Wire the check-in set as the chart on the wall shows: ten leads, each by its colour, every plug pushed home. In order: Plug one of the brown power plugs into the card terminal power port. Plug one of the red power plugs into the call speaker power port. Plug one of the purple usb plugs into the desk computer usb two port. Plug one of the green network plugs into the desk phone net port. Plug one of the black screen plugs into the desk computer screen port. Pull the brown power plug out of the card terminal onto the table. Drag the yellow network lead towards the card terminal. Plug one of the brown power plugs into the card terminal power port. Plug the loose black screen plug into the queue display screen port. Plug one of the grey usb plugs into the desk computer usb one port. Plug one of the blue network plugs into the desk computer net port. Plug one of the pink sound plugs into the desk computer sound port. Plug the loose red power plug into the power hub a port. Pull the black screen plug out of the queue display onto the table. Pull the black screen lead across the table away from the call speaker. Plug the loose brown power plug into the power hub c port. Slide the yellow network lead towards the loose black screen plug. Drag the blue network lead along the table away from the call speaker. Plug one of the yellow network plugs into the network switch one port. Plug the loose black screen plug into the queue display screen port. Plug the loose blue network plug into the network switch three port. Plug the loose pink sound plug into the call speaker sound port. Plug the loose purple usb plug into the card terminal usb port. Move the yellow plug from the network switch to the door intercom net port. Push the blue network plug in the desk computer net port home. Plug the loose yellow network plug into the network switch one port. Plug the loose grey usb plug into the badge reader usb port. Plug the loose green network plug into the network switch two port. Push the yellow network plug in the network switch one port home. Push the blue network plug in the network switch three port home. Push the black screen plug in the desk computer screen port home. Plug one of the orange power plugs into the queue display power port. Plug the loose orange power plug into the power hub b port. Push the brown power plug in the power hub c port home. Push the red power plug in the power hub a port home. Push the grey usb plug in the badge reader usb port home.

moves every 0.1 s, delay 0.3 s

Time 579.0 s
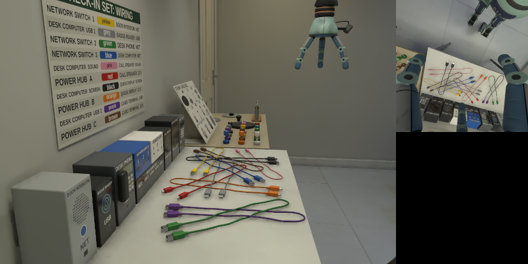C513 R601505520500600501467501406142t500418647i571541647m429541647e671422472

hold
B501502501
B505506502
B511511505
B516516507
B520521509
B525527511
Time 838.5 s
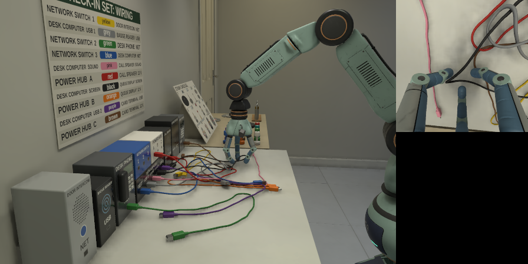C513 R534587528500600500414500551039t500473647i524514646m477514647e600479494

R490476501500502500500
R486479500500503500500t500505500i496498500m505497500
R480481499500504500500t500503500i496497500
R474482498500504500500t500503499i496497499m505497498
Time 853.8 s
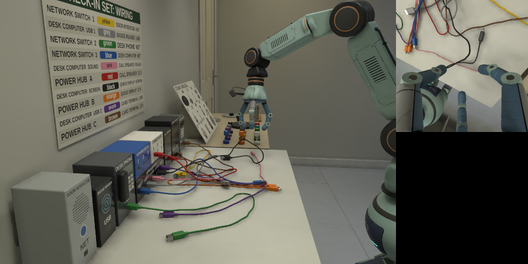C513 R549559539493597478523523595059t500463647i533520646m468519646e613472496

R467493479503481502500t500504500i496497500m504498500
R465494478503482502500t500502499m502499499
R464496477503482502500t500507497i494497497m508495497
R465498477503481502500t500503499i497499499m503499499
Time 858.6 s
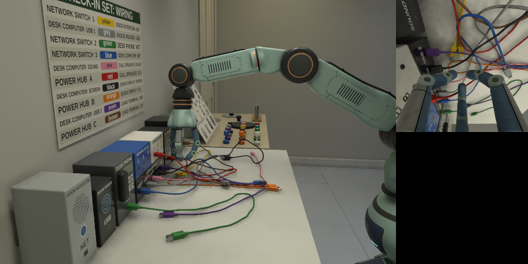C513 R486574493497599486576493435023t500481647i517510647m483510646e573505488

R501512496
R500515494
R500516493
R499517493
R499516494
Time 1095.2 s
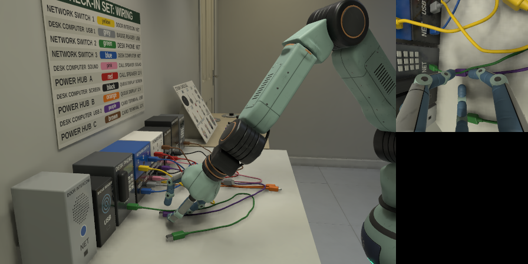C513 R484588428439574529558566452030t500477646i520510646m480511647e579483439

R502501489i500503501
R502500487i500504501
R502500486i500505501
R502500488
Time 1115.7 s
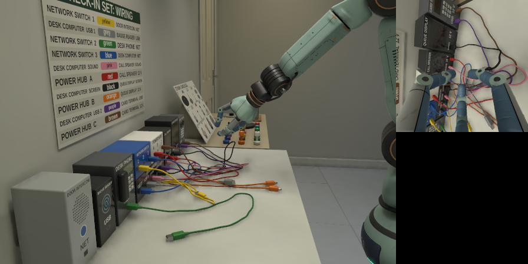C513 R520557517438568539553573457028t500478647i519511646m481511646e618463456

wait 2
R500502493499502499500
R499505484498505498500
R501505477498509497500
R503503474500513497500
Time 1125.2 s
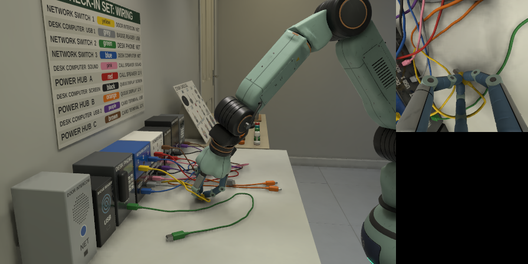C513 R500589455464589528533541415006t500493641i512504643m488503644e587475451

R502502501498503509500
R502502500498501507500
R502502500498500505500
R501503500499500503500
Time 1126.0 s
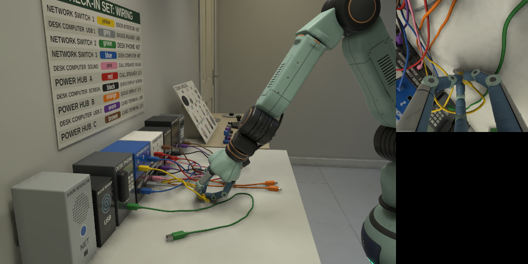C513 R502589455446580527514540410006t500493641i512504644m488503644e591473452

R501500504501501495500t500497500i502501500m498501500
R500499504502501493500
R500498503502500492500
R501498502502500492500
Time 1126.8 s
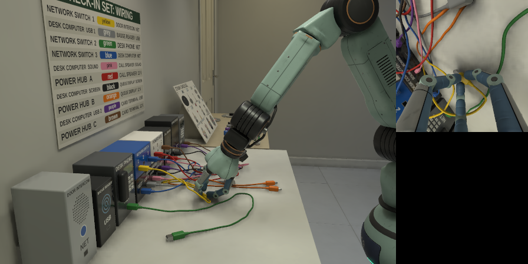C513 R503588457458586530520541411011t500490641i515505644m486504644e590474451

R504499501502500494500
R505500501501500495500i501502501
R504500502
R504500502501500498500
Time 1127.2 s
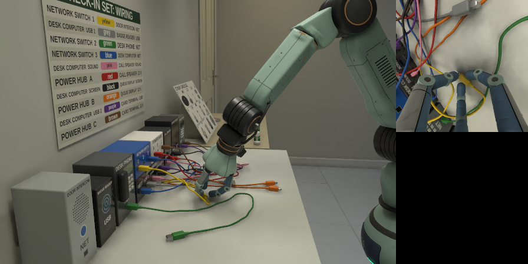C513 R504588458466589532524541412021t500482646i516508646m483508646e589475451

R504501501
R503501501500500499500
hold
hold
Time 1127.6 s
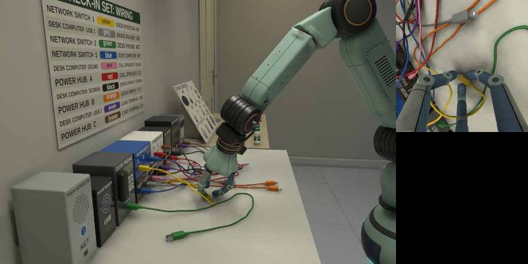C513 R506588458470590533526541412023t500481646i517510646m483509646e589474451

hold
hold
R501499500
hold
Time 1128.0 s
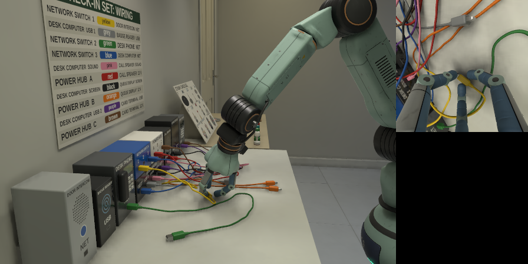C513 R507588459471590533526540412023t500481646i517510646m483509646e589474451

R502499501
R503499501
R503500501
R502500501
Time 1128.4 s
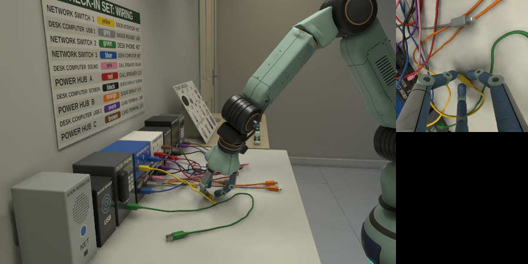C513 R507588459471590533526540412023t500481646i517510646m483510646e589474452

R502500501
R503501501
R503501501
R503501501
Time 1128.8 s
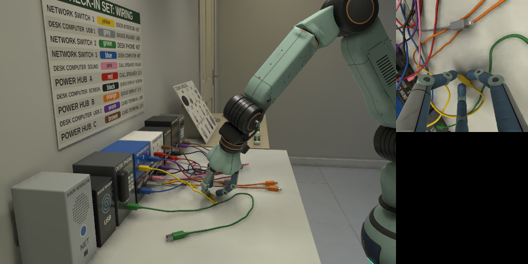C513 R508588459471590533526540412023t500481646i517510646m483510646e590474452

R503502501
R503502501
R503502501
hold
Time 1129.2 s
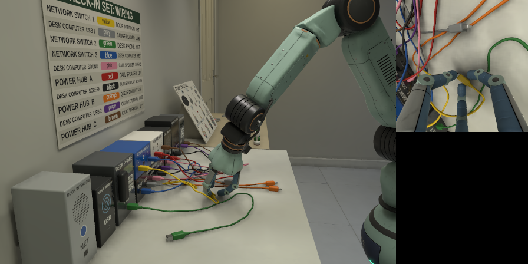C513 R510588460471590533526540412023t500481646i517510646m483509646e591473452

R501501500
R501501500t500499500
hold
hold
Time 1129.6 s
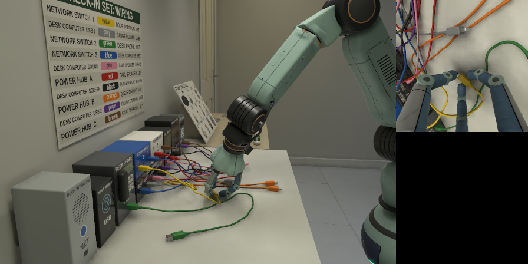C513 R511589460471590533526540412023t500481646i517510646m483510646e591473452

hold
hold
hold
hold
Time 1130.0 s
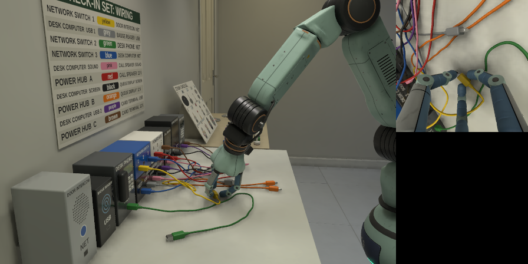C513 R511589460471590533526540412024t500480646i517510646m483510646e591473452

R498498497499502497500t500495500i505503500m496503500
R496495493497505493500
R495494490496506491500
R495495489495507490500
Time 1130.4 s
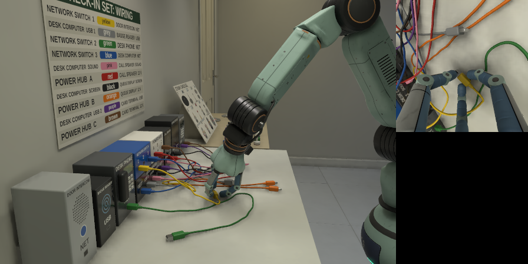C513 R510589459473591532526539412026t500479646i518510647m482510646e590473452

R496497491495507490500
R496499493496505491500
R498500496498503495500
hold
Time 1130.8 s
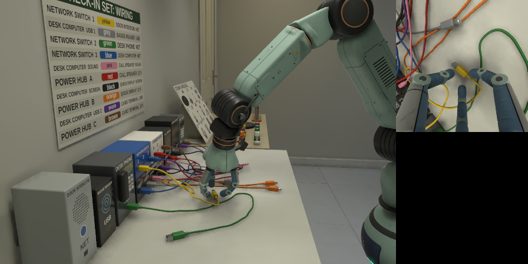C513 R509587455489595528521530407034t500475646i522512647m479512646e585477451

hold
R499489500501498501500t500503500i497498500m502498500
R497478499502496503500i495497498m504498498
R496473498505492508500i498499500m502499500
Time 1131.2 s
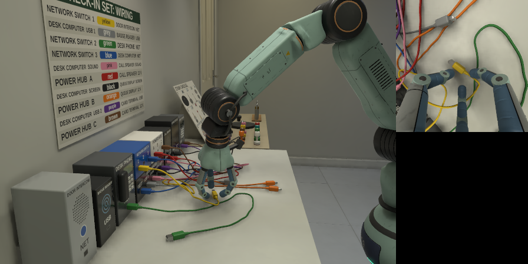C513 R509587454494596526520527406034t500475646i522513647m479513646e583478451

R494473498508487511500t500503499i495497498m505497498
R490473497510483513500t500500501i500500501m500500501
R486474497511480514500t500504499i496498498m504498499
R483477497512478514500t500499501i501501501m498501501
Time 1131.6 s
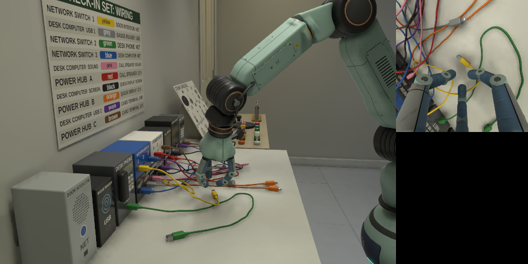C513 R506576453481593532528536411026t500479646i518510646m482511645e591473451

R480481497512477514500i502501501m498501501
R477484498511477513500
R475485499512476512500
R473489500512476510500
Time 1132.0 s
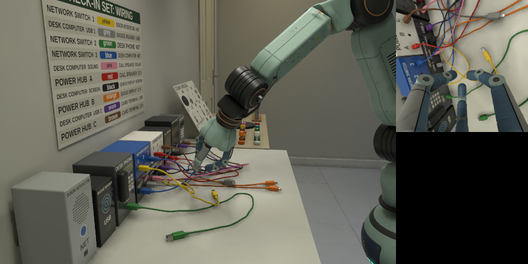C513 R498565452452580536544558431025t500479646i517510646m482510646e599469451

R472493500511476509500
R473497501510478507500
R474499502509481504500
R475502503508484503500
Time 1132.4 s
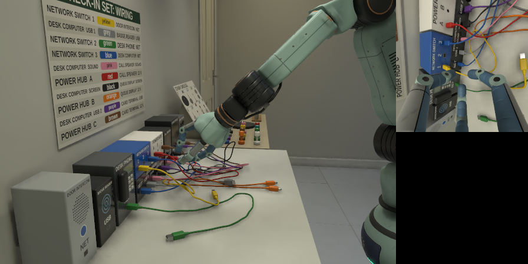C513 R486560452429565527554575461028t500478647i519511646m481511646e599469452

R478504503507487502500
R481506503505492501500
R484507503503495500500
R489505502
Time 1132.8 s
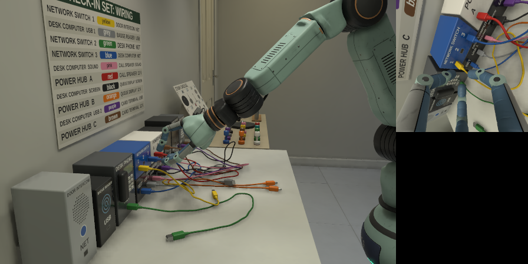C513 R475560452421559516557580485028t500478647i519511646m481511646e594472453

hold
hold
hold
R494505501500500502500
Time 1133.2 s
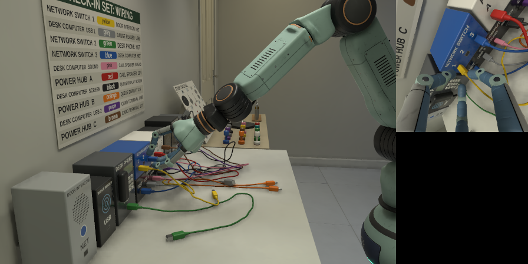C513 R471563453421559514558581490028t500478647i519511646m481511646e590474453

R489510502501501504500
R488511502501501505500
R489509502500500505500
R492507501
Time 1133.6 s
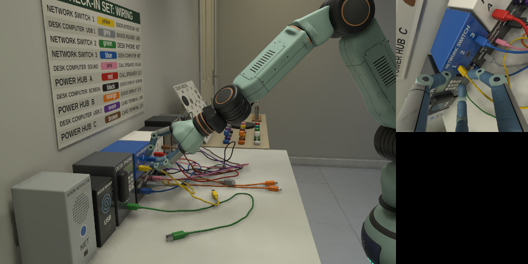C513 R468565453419557515556582490028t500478647i519511646m481511646e587476453

R494505501
R496503500
R498501500
R499500500
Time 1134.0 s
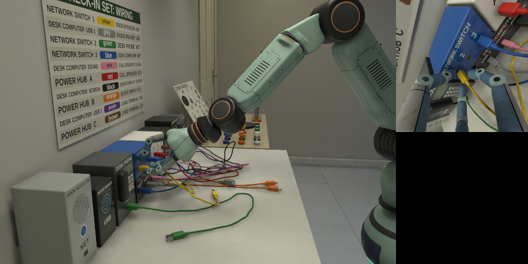C513 R464568454417553515552585490028t500478647i519511646m481511646e583478453

Rt500505500i496498500m504498500
hold
Rt500505500i496498500m504498500
Rt500505500i496498500m504498500
Rt500505500i496498500m504498500
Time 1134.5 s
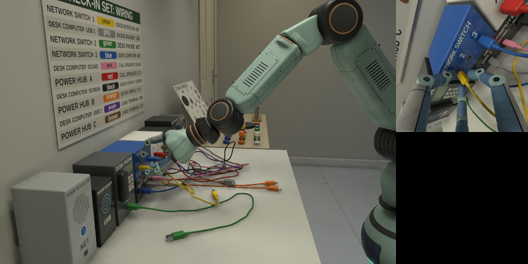C513 R464568454417553515552585490021t500483647i516509647m484510646e582479453

Rt500505500i499500500m500499500
Rt500505500m499500500
Rt500505500i500500499
Rt500505500
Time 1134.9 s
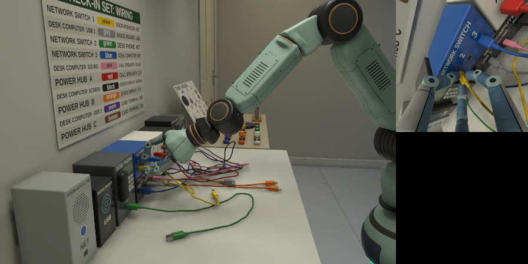C513 R464568454417553515552585490014t500489647i514508647m485508647e582479453

Rt500505496i490494495m510495495
Rt500507495i487493494m513493494
Rt500505496i490495495m509495495
Rt500505497i490496495m510496495
Rt500506497i489495495m511496495
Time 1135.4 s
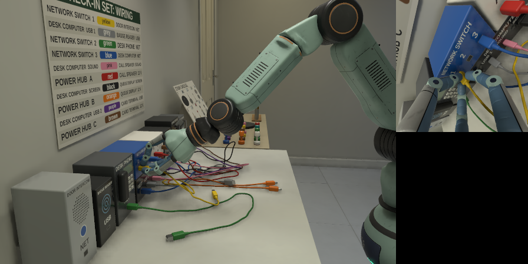C513 R464568454417553515552585490009t500493645i513506646m486507646e582479453

Rt500507496i488495494m512495494
Ri487494493m513495493
Rt500508496i486494493m514494493
Rt500509496i485493492m515493492
Rt500509495i484493491m516493491
Rt500510494i483492490m517493490
R500501500i482492490m518492490
Rt500511494i481491489m519491489
Rt500512493i480491488m520491488
R501501500i479490487m521491487
R502501500t500513492i478490486m522491486
R503501499t500514491i477490485m523490485
R504500499t500515491i476490485m524490485
R506500499i475489484m525490484
R507500499
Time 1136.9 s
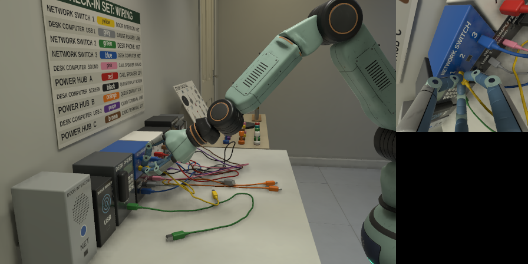C513 R464568454417553515552585490007t500494645i512506646m487506646e582479453

R508501498
R508501498
R506500499
hold
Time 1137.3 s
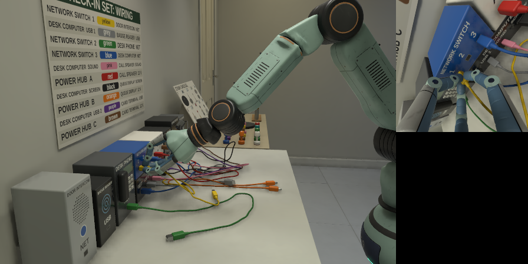C513 R465568454416553515552585490006t500494645i512505646m487506646e583478453

Ri475490482m526490483
hold
R502500499t500512492i476491484m524491484
R510500495t500509495i480493488m521493488
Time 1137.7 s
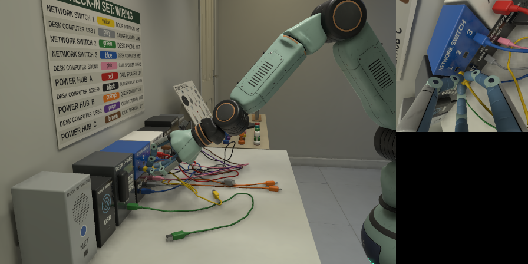C513 R467568453417553515552585490006t500495644i512506646m487506646e584477453

R520501490t500504498i485496492m516496492
R523503479m515496492
R520505467t501503498i485496493m514496493
R513508455501500500500i485495492
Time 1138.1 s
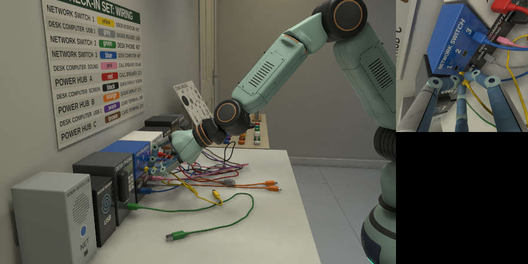C513 R470568452417553515552585490006t500495644i512506646m487507646e587476452

R506510447
R499511443t501503499i485496492
R494512441500500500500
R491513441t501502499
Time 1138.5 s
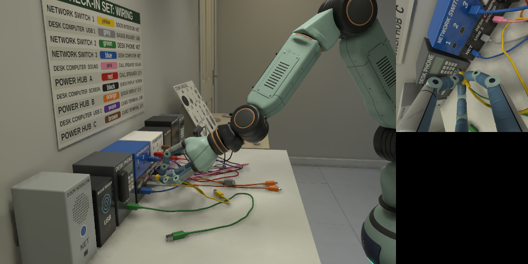C513 R478571436417553516552585490007t500495644i513507646m487507646e586476446

R488513443m514496493
R486513446500500501500
R484513449t501502499
R482513455t501504498i484495491m516496492
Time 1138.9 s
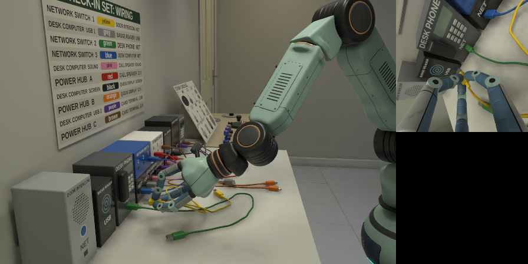C513 R474577407417553516552585490008t500494645i512507646m487507646e578484433

R481512462t501504498
R480510472t501505498i482495491m517495491
R479508481t501506497i481494489m519494490
R480505489t501506497
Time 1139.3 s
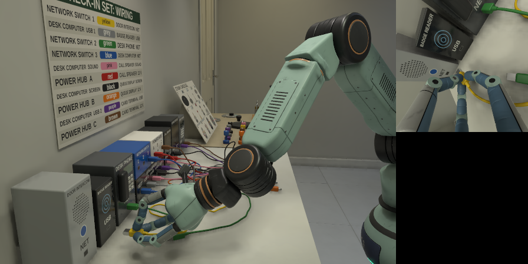C513 R467582389417553517552585490007t500494645i512506646m487507646e571496420

R483503496t501505497
R490501500t501505497m519494489
Rt501505497i481495490
Rt501505497
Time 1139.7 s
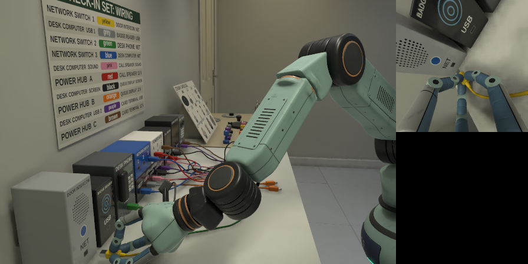C513 R458585382416552517552585490007t500495645i512507646m487507646e567504416

Rt501505498
Rt501500500i486498493m514497493
R498498501500501500500t501500500
R497496503t501500500i484497492m514496493
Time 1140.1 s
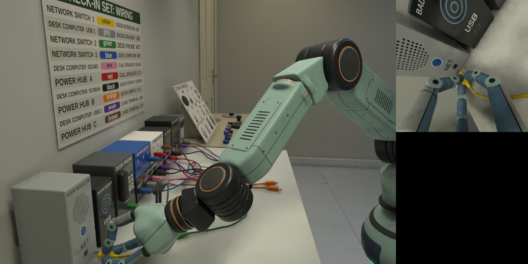C513 R457585382416552516551585490007t500495644i512507646m487507646e567505416

R496497503500501501500t501501500i483496492
R494498502t501501500
R495501500
R496502499t501501499
